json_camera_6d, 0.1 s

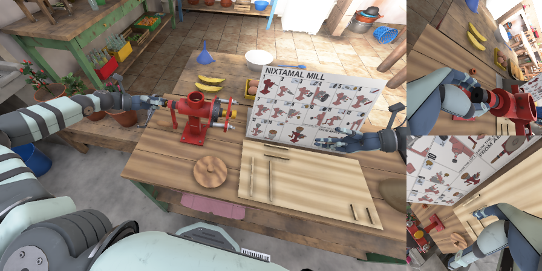R 396 3 510, -97 -19 13, 4 42 91, 81, tips 12 -11 103, 19 86 105, 6 90 105, -8 34 56. L -155 -126 618, 98 18 -12, -16 25 -95, 30, tips 13 -19 105, 20 -62 107, 5 -61 107, -8 -32 54. Base. Camera 607, 0 -57 -82
{"right": {"position": [0.396, 0.003, 0.510], "rotation": [0.224, -0.890, 0.396, 0.044, 0.415, 0.909], "gripper": 0.081, "thumb": [0.012, -0.011, 0.103], "index": [0.019, 0.086, 0.105], "middle": [0.006, 0.090, 0.105], "ring": [-0.008, 0.034, 0.056]}, "left": {"position": [-0.155, -0.126, 0.618], "rotation": [0.140, -0.952, -0.272, -0.163, 0.248, -0.955], "gripper": 0.030, "thumb": [0.013, -0.019, 0.105], "index": [0.020, -0.062, 0.107], "middle": [0.005, -0.061, 0.107], "ring": [-0.008, -0.032, 0.054]}, "base": [0.000, 0.000, 0.000]}

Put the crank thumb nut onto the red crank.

{"right": {"position": [0.397, 0.004, 0.510], "rotation": [0.224, -0.890, 0.396, 0.044, 0.415, 0.909], "gripper": 0.081, "thumb": [0.012, -0.010, 0.104], "index": [0.020, 0.089, 0.104], "middle": [0.006, 0.090, 0.105], "ring": [-0.008, 0.034, 0.056]}, "left": {"position": [-0.153, -0.126, 0.616], "rotation": [0.140, -0.952, -0.272, -0.166, 0.248, -0.954], "gripper": 0.080, "thumb": [0.012, 0.009, 0.104], "index": [0.019, -0.085, 0.106], "middle": [0.004, -0.086, 0.106], "ring": [-0.011, -0.076, 0.103]}, "base": [0.000, 0.000, 0.000]}
